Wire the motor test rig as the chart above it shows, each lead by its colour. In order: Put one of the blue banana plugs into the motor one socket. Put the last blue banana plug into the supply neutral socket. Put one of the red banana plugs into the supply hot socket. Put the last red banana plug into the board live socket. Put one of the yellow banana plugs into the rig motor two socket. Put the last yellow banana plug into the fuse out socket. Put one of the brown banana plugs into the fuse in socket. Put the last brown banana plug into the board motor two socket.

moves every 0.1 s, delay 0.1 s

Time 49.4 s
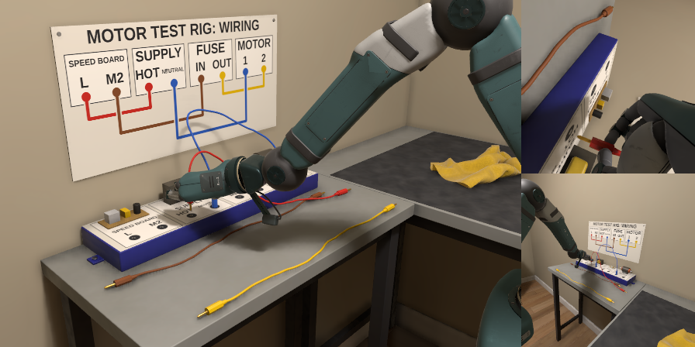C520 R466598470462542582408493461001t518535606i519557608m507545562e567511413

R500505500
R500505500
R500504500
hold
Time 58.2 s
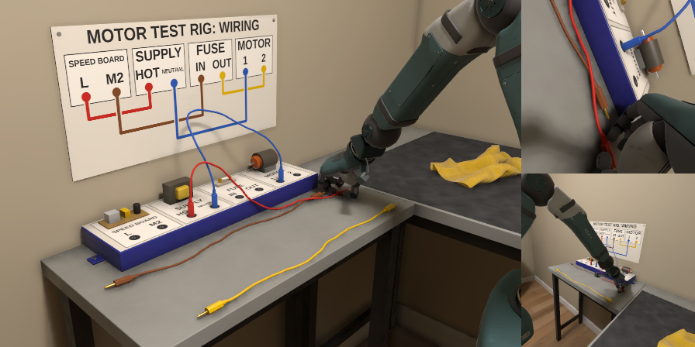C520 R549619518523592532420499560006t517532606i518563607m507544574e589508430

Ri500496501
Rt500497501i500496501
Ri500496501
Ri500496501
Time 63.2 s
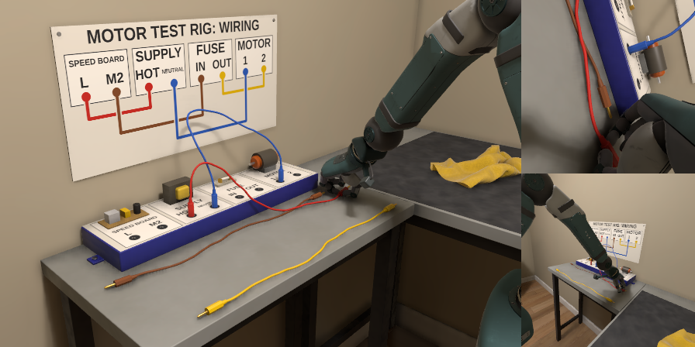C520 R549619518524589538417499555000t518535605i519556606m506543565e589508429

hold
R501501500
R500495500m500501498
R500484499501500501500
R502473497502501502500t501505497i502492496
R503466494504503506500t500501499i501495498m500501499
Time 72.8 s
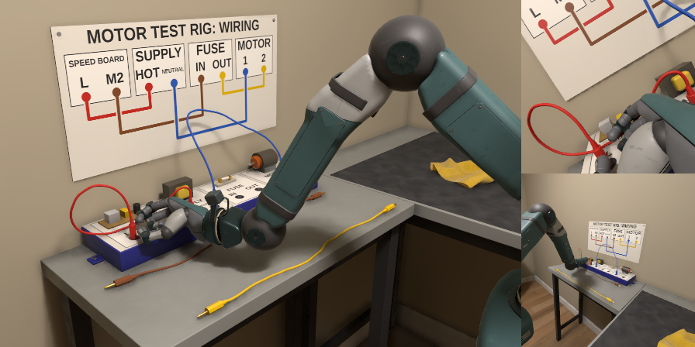C520 R447603447407525474471489595012t517528607i517566608m506544574e550523415

R510494505515500500500
R509493506520500498500
R509491506523500495500
R510489505524500491500
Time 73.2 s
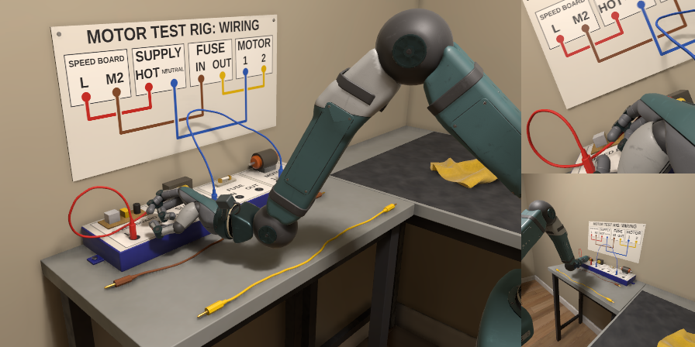C520 R451600449408534482470464588011t517528607i517566608m506543574e553522416

R510488505523500488500
R510487505521499486500
R510488505520499484500
R512488505520498484500
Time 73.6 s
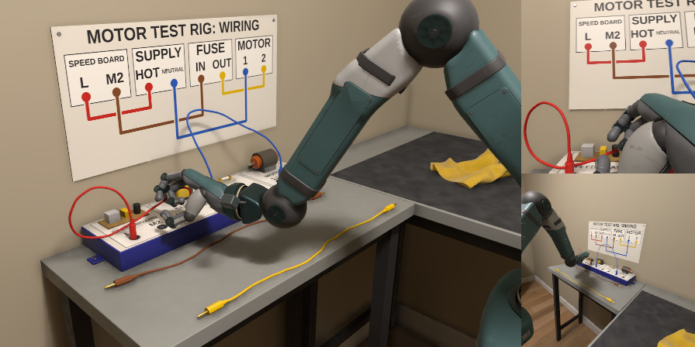C520 R456595453419558498458443570011t517528607i517566608m506543574e561515414

R515488506520498485500
R522486508520498485500
R529485511520499484500
R539487514521500484500
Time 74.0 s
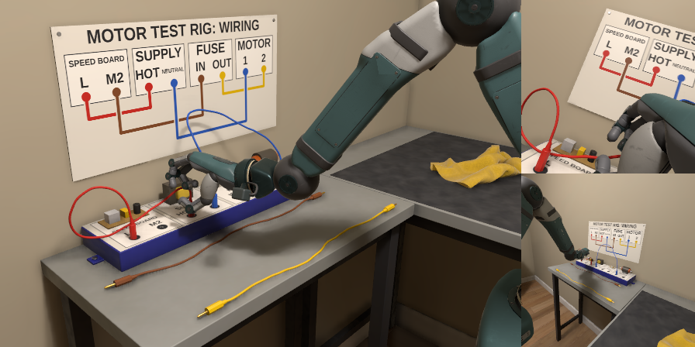C520 R466591456432572514444437553011t517528607i517566608m506543574e573507410

R545489516521500485500
R550490518521501485500
R553492519519502484500
R554494520516502482500
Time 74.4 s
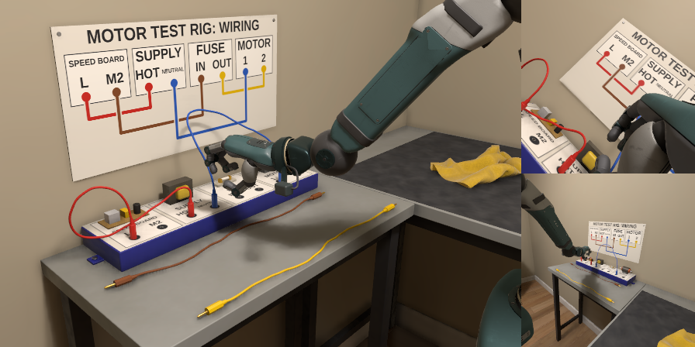C520 R487587464450577538430437534011t517528607i517566608m506543574e588501405

R554496520513503481500
R555497521511503480500
R556498522508504480500
R555499522505505481500
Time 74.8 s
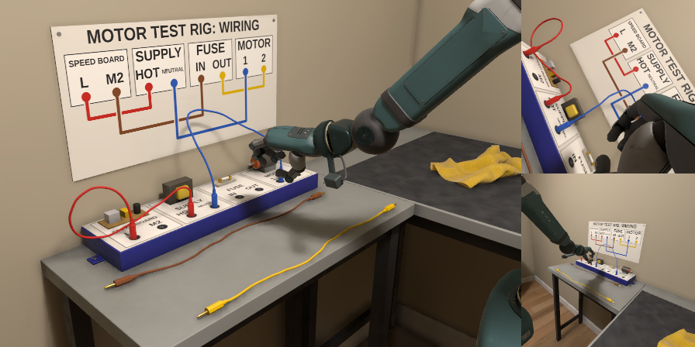C520 R515586474478581554414457529011t517528607i517566608m506543574e603498396

R556501523503506482500
R556502524500507482500
R556503524498508483500
R556504525496509485500
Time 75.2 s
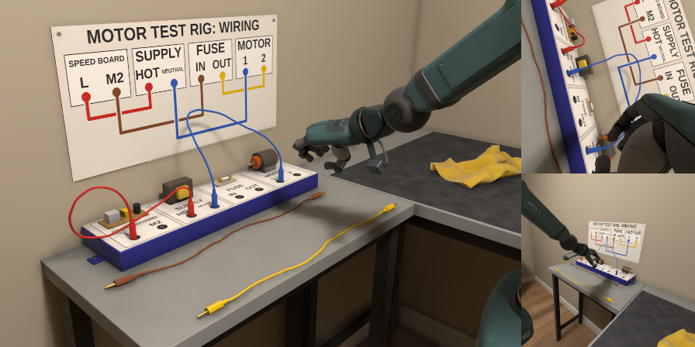C520 R536587482500583555409477535011t517528607i517566608m506543574e610498389

R557506525495510487500
R557510525494511490500
R555515524494512492500
R549525522494512494500
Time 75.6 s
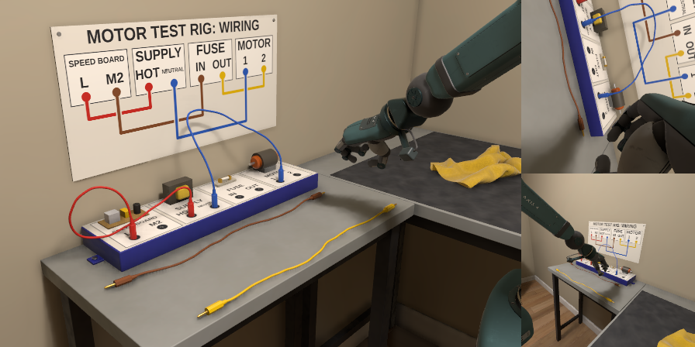C520 R559591491521586547414494550011t517528607i517566608m506543574e609498389

R541534518495510496500
R526535512497506498500
R512531505499503499500
R505519502
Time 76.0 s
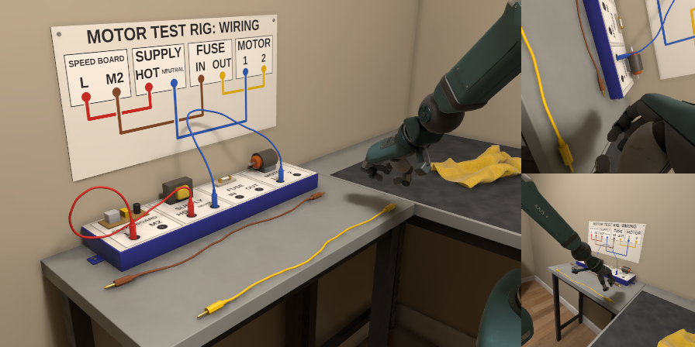C520 R571606495529587540419500558011t517528607i517566608m506543574e605498399

hold
hold
hold
R500508500
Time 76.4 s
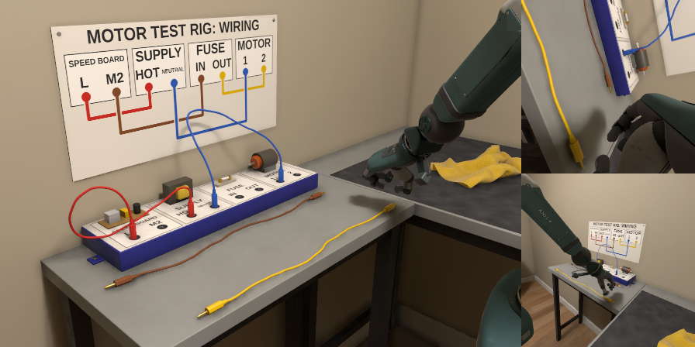C520 R571607495529587540419500558011t517528607i517566608m506543574e604499400

R500516500
R499521500
R499521500501499500500
R500518500
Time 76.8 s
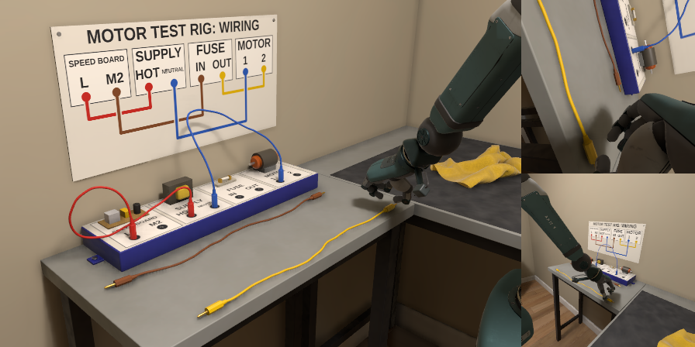C520 R571616496529586541419500558011t517528607i517566608m506543574e601500407

R500515500
R500511499
R500507500
R500505499
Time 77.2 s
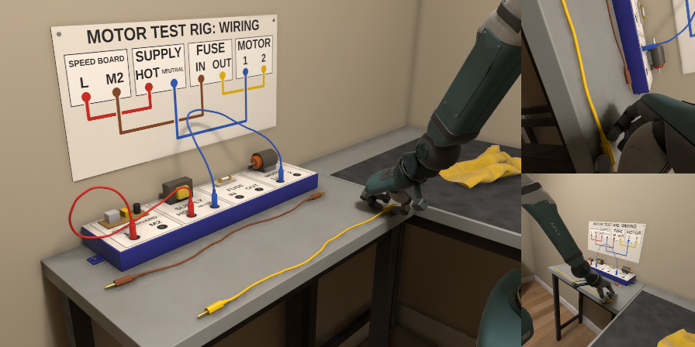C520 R571619496529586541419499558011t517528606i518565607m506543574e600500412

Rt501504500i500496501
hold
hold
Rt501503500i501496500
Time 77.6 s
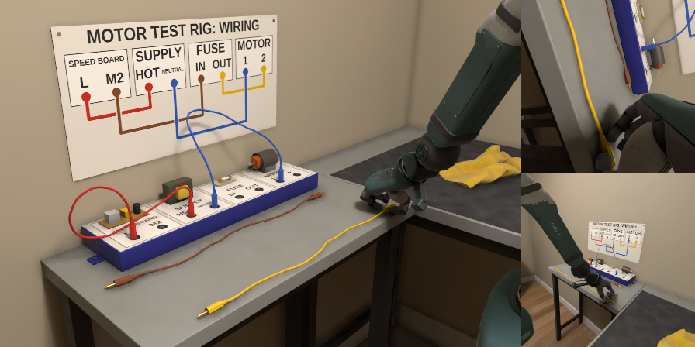C520 R571619496528586542419499558007t517532606i518563607m506543574e600500412

Ri501496500
hold
Rt500497501i500496501
Rt501496501i500496501
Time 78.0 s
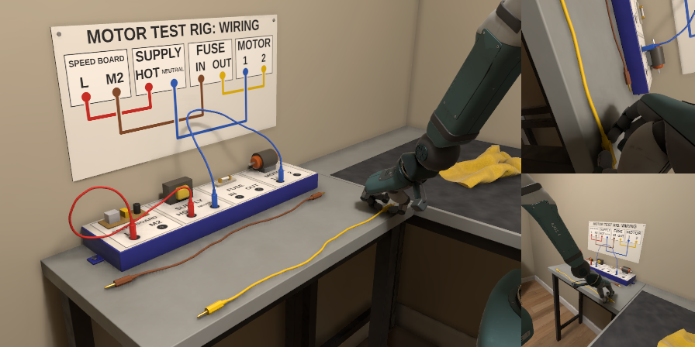C520 R571619496528586542419499558004t517533606i518561607m506543574e600500412

hold
R502504499i501496501
Ri500496501
hold
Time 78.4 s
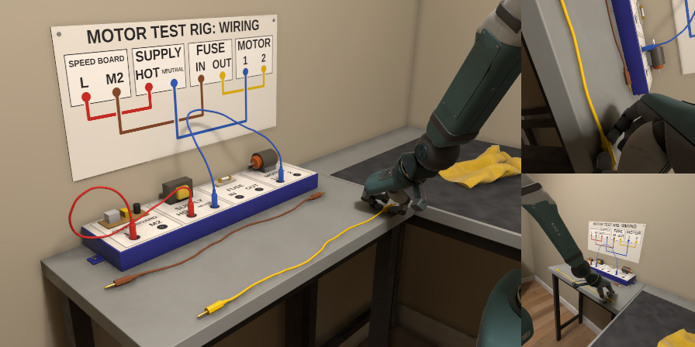C520 R570619496529586541419499558005t517531606i519558607m506543574e600500412

Ri500496501
Ri500496501
Ri500498501
Rt500504499i500498499m500500499
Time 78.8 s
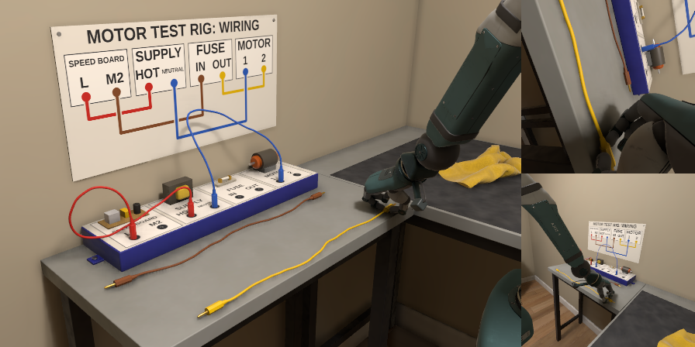C520 R570619496529586541418499558004t517530606i519556607m506543574e600500411

Rt501509497i501494497m500500497
Rt502512495i502491495
Rt502510495m500500497
Rt502511495i502489495m500500497
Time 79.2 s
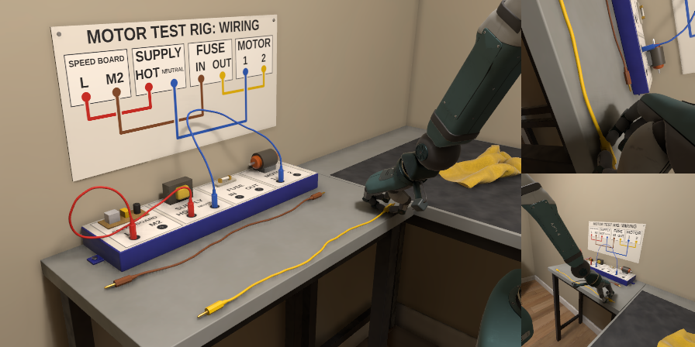C520 R571619496529586541419499558002t518533606i519556607m506544571e600500411

Rm500500497
Rm500500497
hold
R501504500i502488494m500500497
R500498500
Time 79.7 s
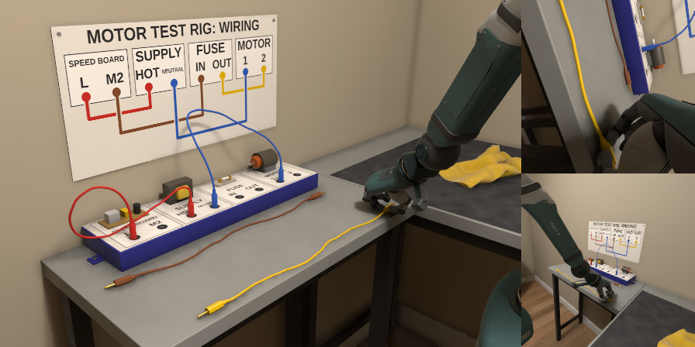C520 R571619495529586541418499558001t517534606i519556607m506544567e600500411

R499492502500500500500
R496484511501500501500m500500497
R494477520502502502500t501507496i497493495
R493474520506505508500t501503498i496495497m500501498
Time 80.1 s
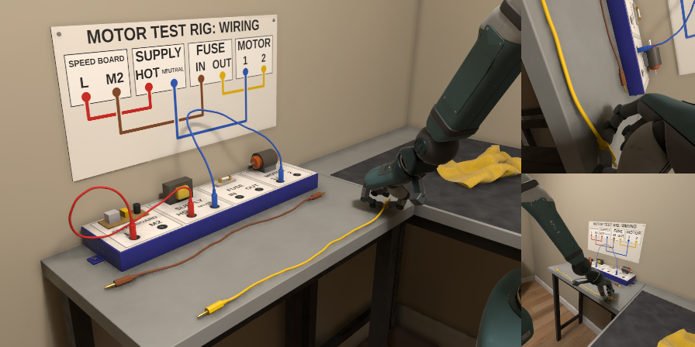C520 R569612500528586542419497559000t517534606i522555608m506544564e601500409

R494473515511509515500t502503498m500501499
R495475509512511520500i501494497
R495477506510511522500t501504497
R494478504508510522500
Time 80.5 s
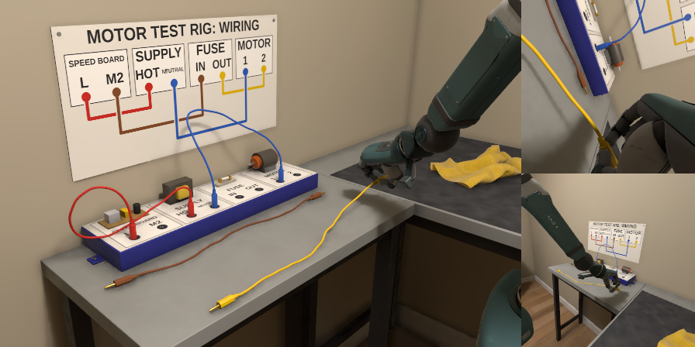C520 R566602505514585551431471567002t519534607i519556608m506545563e602499405

R492478503507509523500t500505497i501493496
R489479503505507524500t500503498i501494497
R486481504503506525500t500504498
R484484505501505525500t500505496i501493496
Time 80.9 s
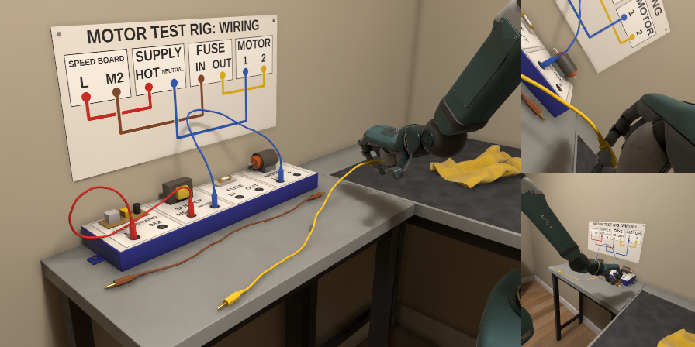C520 R561593507491581558455445570002t519534607i519556608m506545563e603499403

R482487506499504525500t500507496i501492495
R480490507496504526500t500508495i501491494
R479492507495503526500t500509495i502490494
R479495508493503525500t501510494i503489493
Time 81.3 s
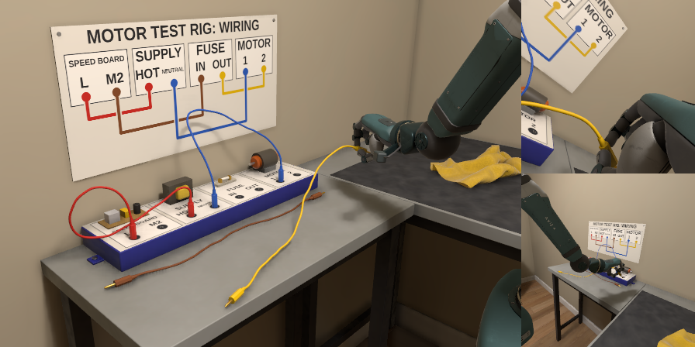C520 R551587510462574556487436576002t518534607i519556608m506545563e601500408

R478496510491502524500
R477498511489502523500
R477501512488502523500
R477503513487503522500
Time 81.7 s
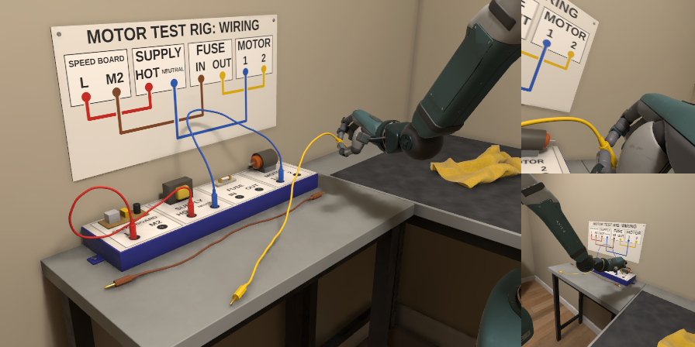C520 R540586514439564547511448585001t519534607i519556607m506545563e597501415

R477504514485503521500
R477507514484503520500t500509495i502490494
R478510514483504519500t500508495i502491495
R480515515483505518500t500507496i502492496
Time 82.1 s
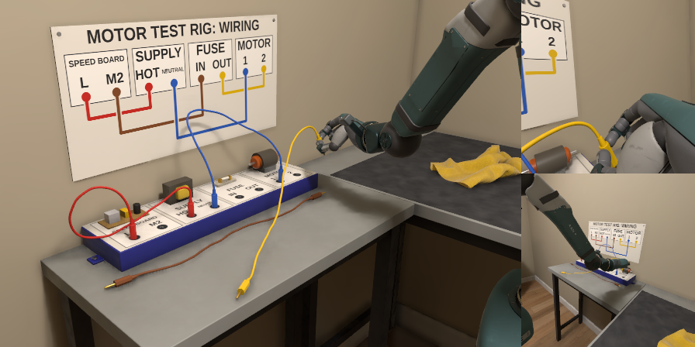C520 R531588519425554538526472592001t519534607i519556607m506545563e592505422

R482519515484505516500t499505496i501493496
R484522514490503510500t499504497i500494497m500501499
R487521512496501504500
R493513507499500501500t500503498i501494497
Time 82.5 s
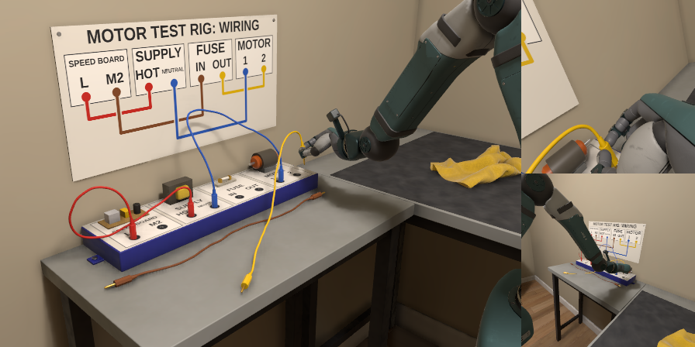C520 R522597526417546532534496594002t518534606i519556608m506545562e585510431

hold
R501499500
hold
hold
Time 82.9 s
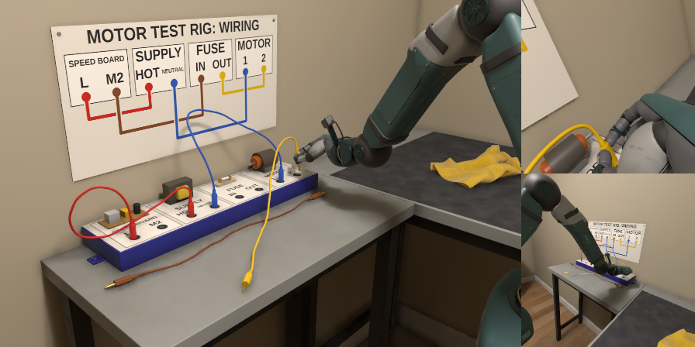C520 R522598526417545532534496594002t518534606i519556608m506546562e585511432

hold
hold
R500501500501501503500
R500503500503501507500
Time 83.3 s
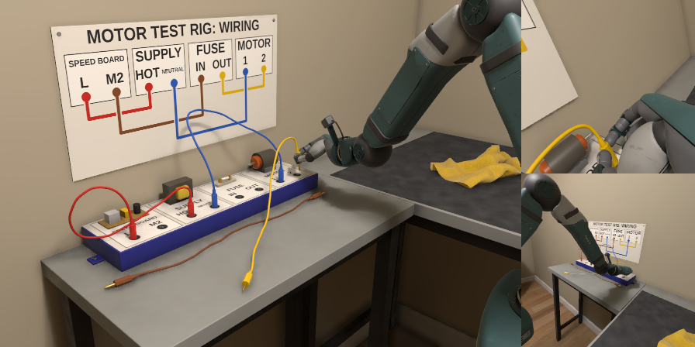C520 R522598526416544533534496594002t518534606i519556608m506546562e585511433

R500504500504502508500
R501504499503501507500
R501503499502501505500
R500505500
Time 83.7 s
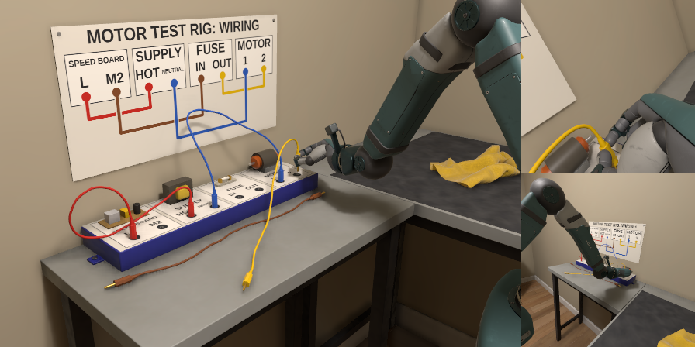C520 R522599526413535536536495593002t518534606i519556608m506546562e583514436

R500506501
R500505500
R500503500
hold
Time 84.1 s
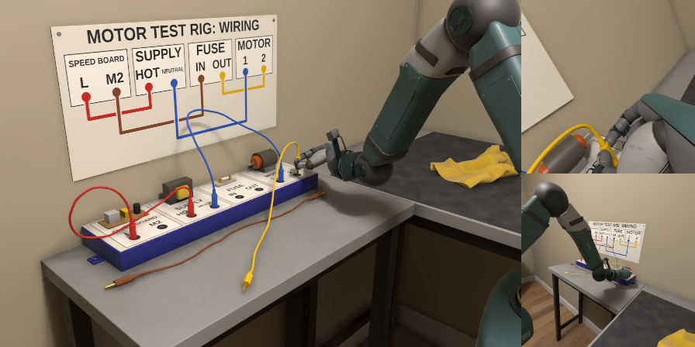C520 R522601526413533536537495593002t518534606i519556608m506546562e582515438

hold
R500501500t500504497i502493496m500500501
R500502500t500505497
R500503500
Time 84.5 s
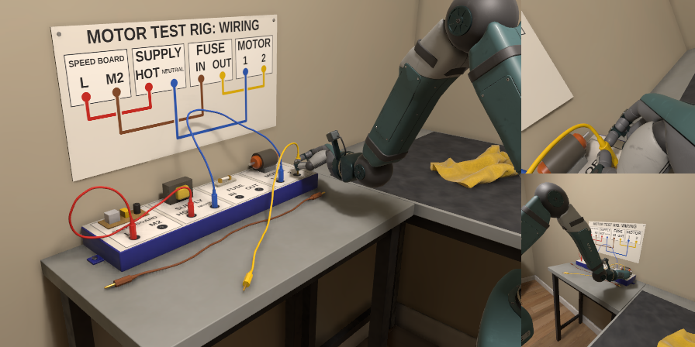C520 R522601526413533536537495593002t518534606i520556608m506546563e582515438

R500505500
R500506501t500507496i501491495
R500506501t500508495i501490494
R500506500t500510495i501489494
